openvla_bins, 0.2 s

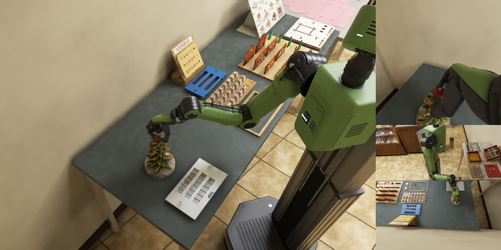R -131 59 1218, -25 85 45, -81 -44 38, 17, tips 17 23 106, 18 67 108, 6 44 69, -10 42 60. Base. Camera 1159, 1 -65 -76

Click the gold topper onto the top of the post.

128 128 128 128 128 128 58 128 129 128 127 131 127 128 128 130 128 127 130 128 128 128
